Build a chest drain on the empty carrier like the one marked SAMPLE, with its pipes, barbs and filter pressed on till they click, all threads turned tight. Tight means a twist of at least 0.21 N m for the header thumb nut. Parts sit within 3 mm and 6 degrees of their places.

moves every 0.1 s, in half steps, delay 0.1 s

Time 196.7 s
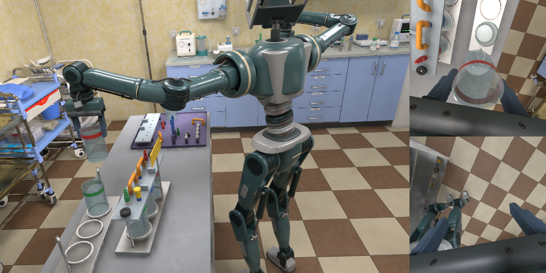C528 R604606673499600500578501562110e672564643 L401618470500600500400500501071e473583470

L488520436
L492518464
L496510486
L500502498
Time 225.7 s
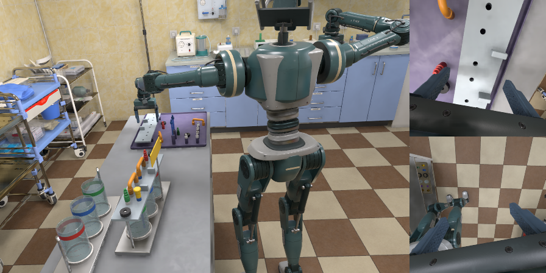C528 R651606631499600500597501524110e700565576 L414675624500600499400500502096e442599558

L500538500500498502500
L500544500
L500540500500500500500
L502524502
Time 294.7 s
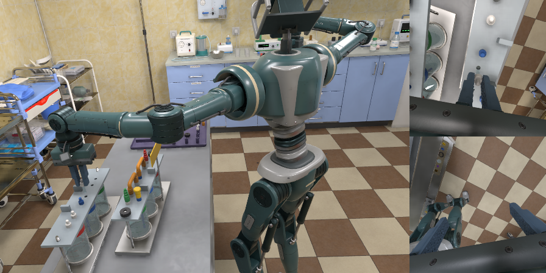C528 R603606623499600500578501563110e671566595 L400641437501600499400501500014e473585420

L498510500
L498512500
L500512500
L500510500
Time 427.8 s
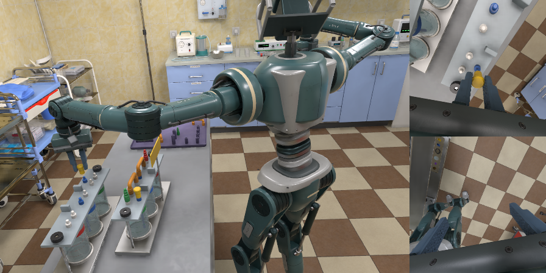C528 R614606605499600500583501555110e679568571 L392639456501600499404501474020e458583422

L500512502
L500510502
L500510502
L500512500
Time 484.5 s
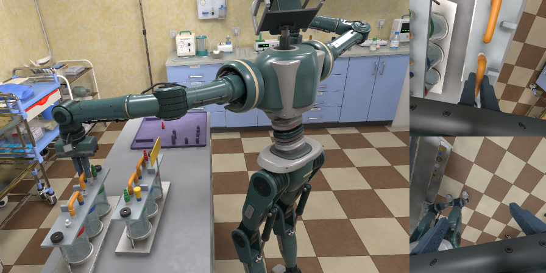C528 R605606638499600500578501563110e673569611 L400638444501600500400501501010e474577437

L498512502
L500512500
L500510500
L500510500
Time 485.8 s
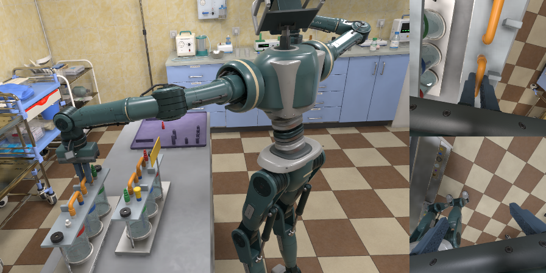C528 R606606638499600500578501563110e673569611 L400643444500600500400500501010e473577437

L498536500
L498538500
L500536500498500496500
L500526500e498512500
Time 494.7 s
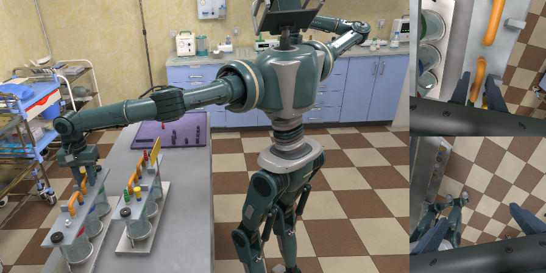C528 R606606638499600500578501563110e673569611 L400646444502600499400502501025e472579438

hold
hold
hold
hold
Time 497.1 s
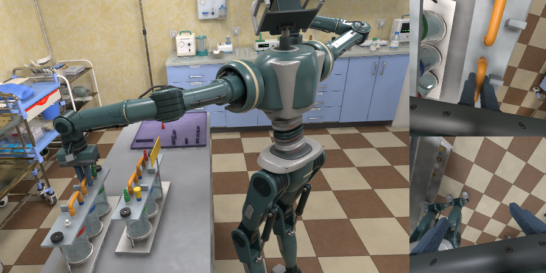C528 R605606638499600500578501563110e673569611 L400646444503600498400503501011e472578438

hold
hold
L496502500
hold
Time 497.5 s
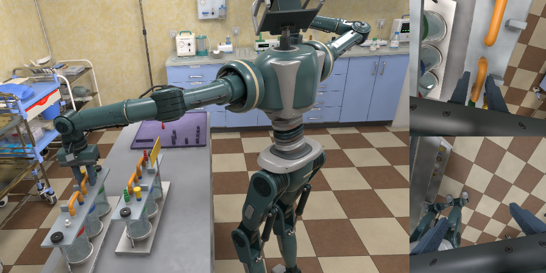C528 R606606638499600500578501563110e673569611 L400646444503600498400503501028e472578438

L500496500
L500484500
L500466506
L502444520
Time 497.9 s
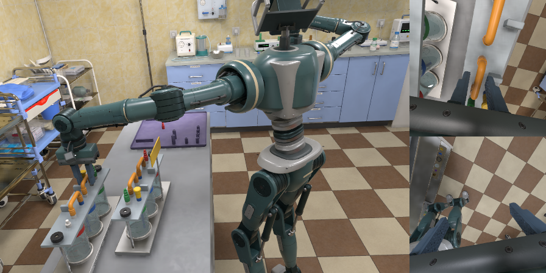C528 R605606638499600500578501563110e673569611 L400642444503600498400503501029e472578438

L504438542
L508456574
L513480596
L513494604502500500500
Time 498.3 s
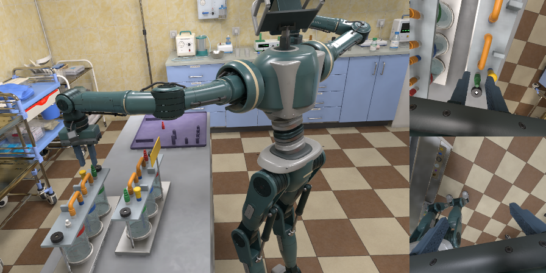C528 R605606638499600500578501563110e673569611 L402632459503600498400503501029e472577438

L513500606
L515504606
L515506606
L513508604
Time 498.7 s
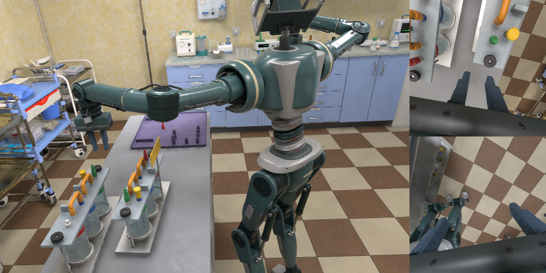C528 R605606638499600500578501563110e673569611 L404633479502600499400502501029e468579441

L513508606
L513510606
L513510604
L513512604
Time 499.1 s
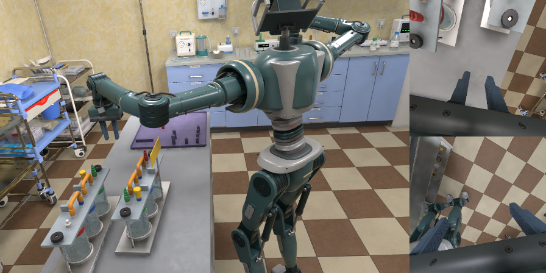C528 R605606638499600500578501563110e673569611 L407635503502600499400502501029e460587450

L513512604
L513512604e464534572
L513514604500500502500
L515514606
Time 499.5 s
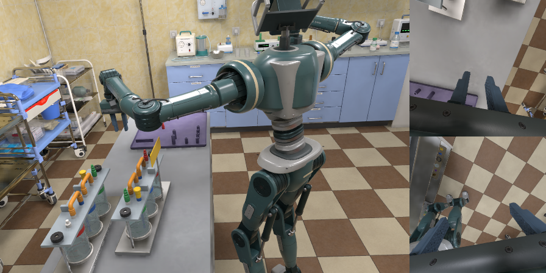C528 R605606638499600500578501563110e673569611 L410638525502600499400502500029e452596464

L515516604
L513518604
L513520602
L513522602
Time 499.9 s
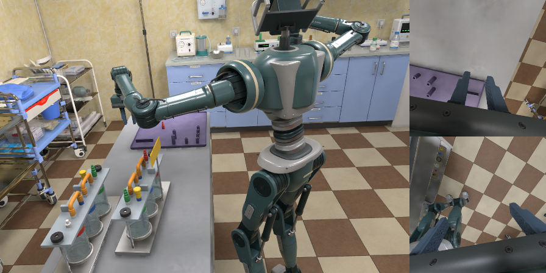C528 R605606638499600500578501563110e673569611 L413642549502600499400502500029e447602483

L513526600
L513532598
L511536586
L506540560
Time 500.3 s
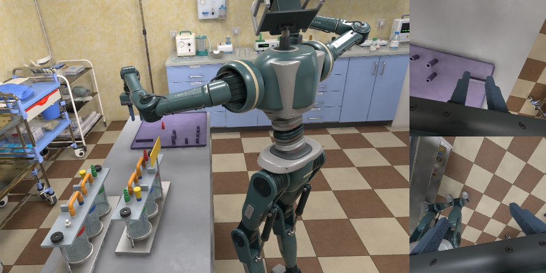C528 R605606638499600500578501563110e673569611 L415648570502600499400502500029e447606503

L504534532502500502500
L502518512
hold
hold
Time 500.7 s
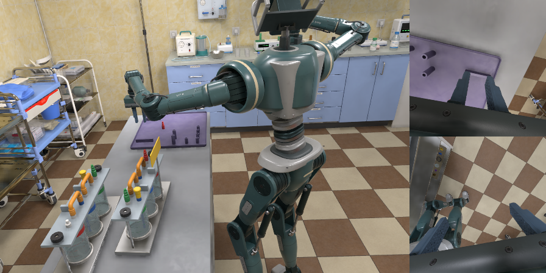C528 R605606638499600500578501563110e673569611 L416654577501600500400501500029e448608510

hold
B502499492
B507497476
B513495458
B517493446
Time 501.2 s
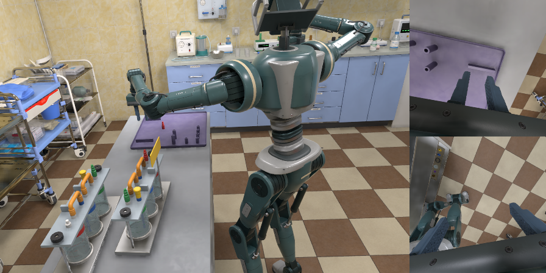C528 R610606638499600500581501559110e676569609 L418654586501600500400501505029e448608515

B518492441
B516492445
B513494455
B508496472
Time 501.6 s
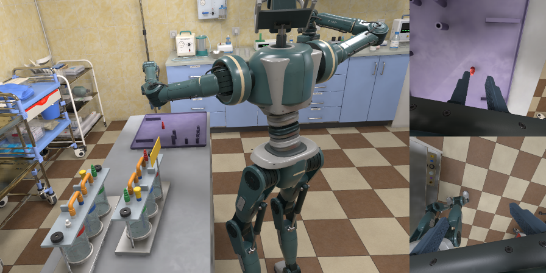C528 R628606639499600500590501544110e687569598 L430654620501600499402501522029e446608545

hold
hold
hold
hold
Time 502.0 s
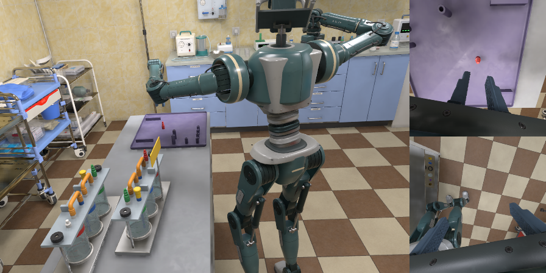C528 R631606638499600500591501542110e690569595 L432654625501600499403501525029e447608554

hold
hold
hold
hold
Le494482496
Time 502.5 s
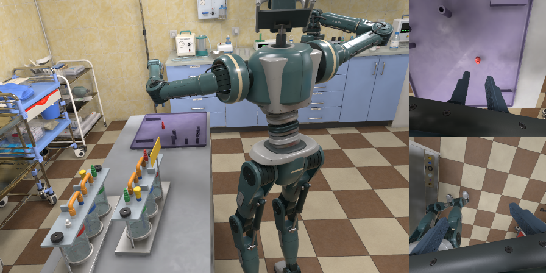C528 R631606639499600500591501542110e690569595 L433654626501600500403501525029e447608553

Le490468494
Le490464494
Le490460496
Le492460496
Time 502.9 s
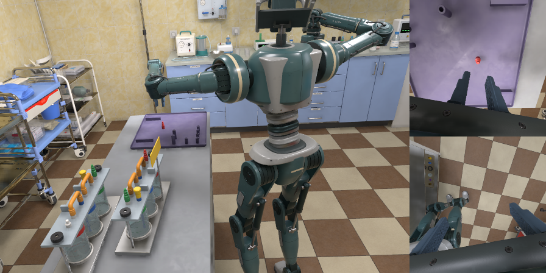C528 R631606639499600500591501542110e690569595 L433654626501600499403501525029e445600552

L498498500e496466498
Le496462502
Le498464498
Le498464500
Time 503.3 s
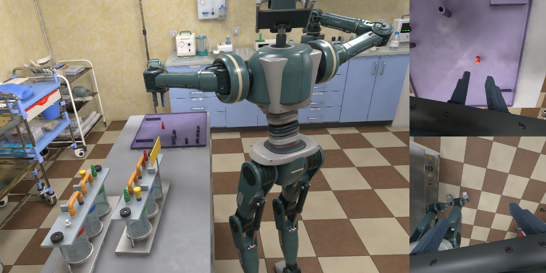C528 R631606639499600500591501542110e690569595 L433654626501600499403501525029e444594552

Re500498500 Le502460504
Le504464504
Le504466506
L500498500e506464508
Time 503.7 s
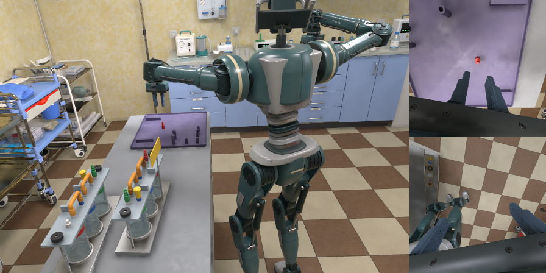C528 R631606639499600500591501542110e690570595 L433654626501600499403501525029e445586553

Le508462508
L498500500e508472508
Le506482504
hold
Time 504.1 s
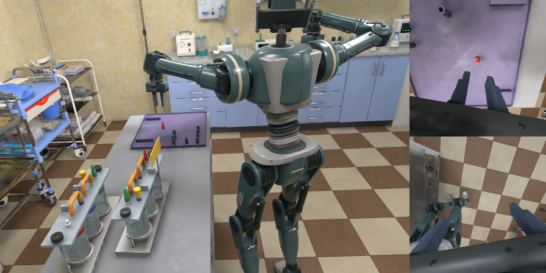C528 R631606639499600500591501542110e690570595 L433654626501600499403501526029e446579555

hold
hold
L500520500500500502500
L500542500
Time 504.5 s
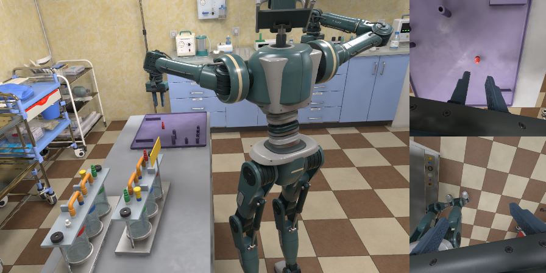C528 R631606639499600500591501542110e690570595 L433654626501600500403501525029e446578555

L502562502
L500572504
L500562502500500502500
L500544502
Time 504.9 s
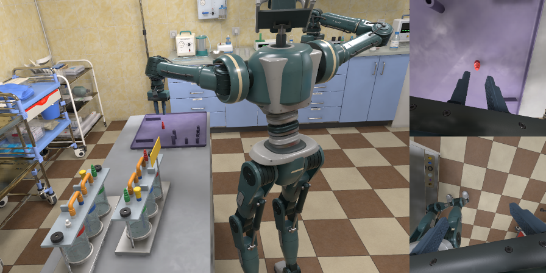C528 R631606639499600500591501542110e690570595 L433669626500600499403500525029e447586558

L502522500
L502506500
hold
hold
L500518502
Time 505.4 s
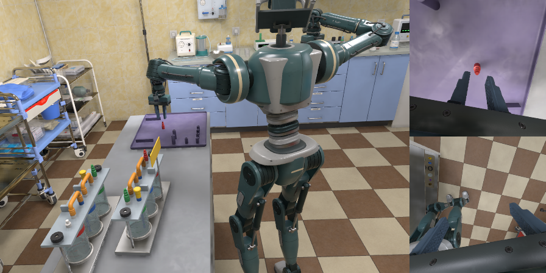C528 R631606639499600500591501542110e690570595 L433672626500600499403500525029e447587559

L502538502
L502552500
L500552500
L500548502
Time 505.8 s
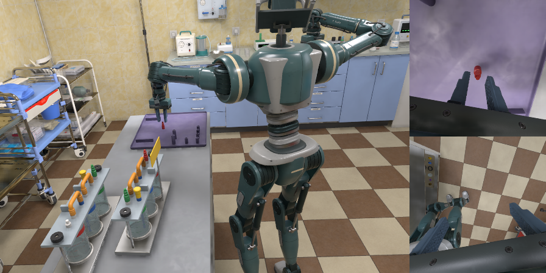C528 R631606639499600500591501542110e690570595 L433679626500600499403500525029e448591561

L502538502
L500522500
hold
hold
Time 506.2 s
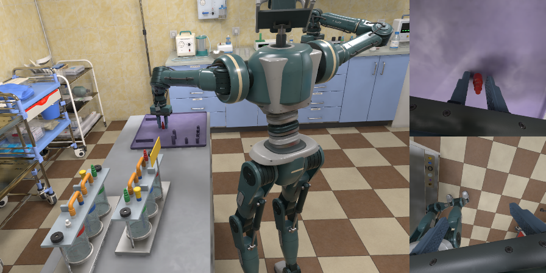C528 R631606639499600500591501542110e690570595 L433687626500600499403500525029e450596563

hold
L500500500500500500472
hold
hold
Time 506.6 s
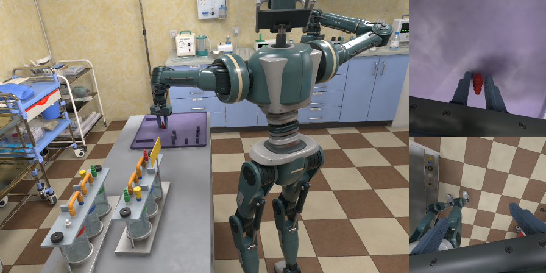C528 R631606639499600500591501542110e690570595 L433687626500600499403500525021e450596563

hold
hold
hold
L500494500
L500486500
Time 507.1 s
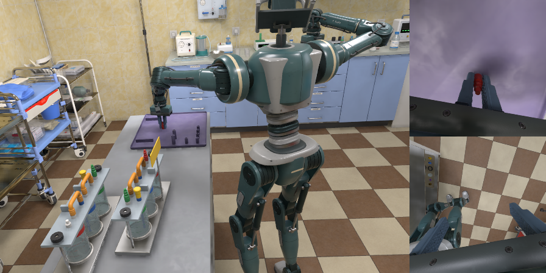C528 R631606639499600500591501542110e690570595 L433687626500600499403500525015e450596562

L494468486
L486450460
L476440436
L471444418
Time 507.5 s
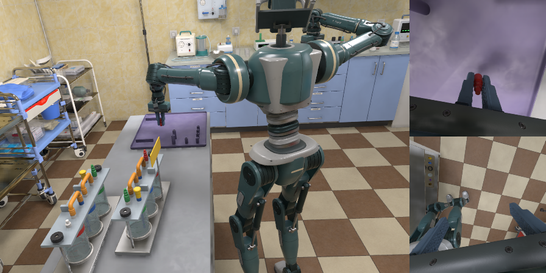C528 R631606639499600500591501542110e690570595 L431679621500600500403500526015e447591557

L469452410
L465454408
L465456406
L465460404
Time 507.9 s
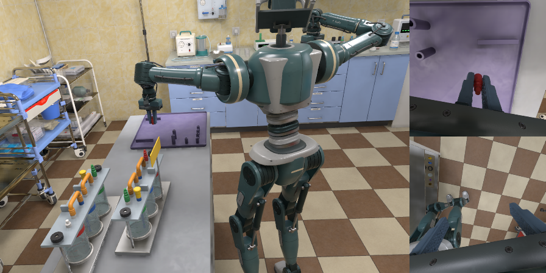C528 R631606639499600500591501542110e690570595 L423666599500600500403500525015e439583531

L463462404
L465464404
L465464404
L463464404
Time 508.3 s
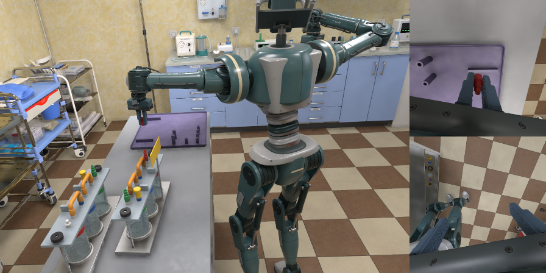C528 R631606639499600500591501542110e690570595 L416659580500600500403500525015e438584514

L463464404
L465466404
L465468404
L463468404
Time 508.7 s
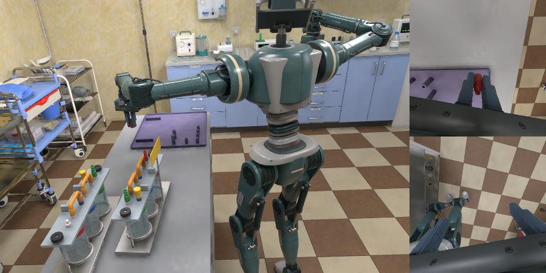C528 R631606639499600500591501542110e690570595 L408651559500600500403500525015e443589495

L463466402
L463466402
L463468402
L463470404
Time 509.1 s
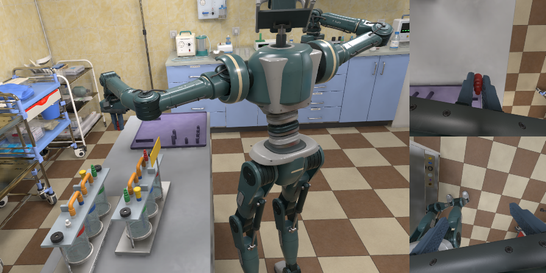C528 R631606639499600500591501542110e690570595 L400643537500600500403500525015e449595482

L463470404e518520478
L463470402
L463472402500500500500
L463474402e508486486
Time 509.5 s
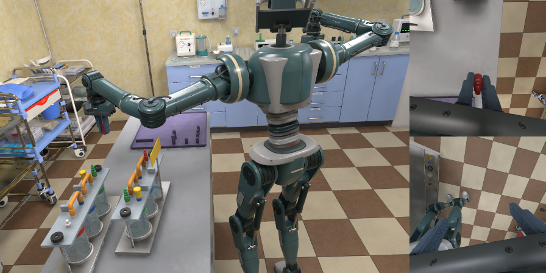C528 R631606639499600500591501542110e690569595 L392636516500600500403500525015e453599476

L463474402e508474486
L463474402
L461480402
L459486402
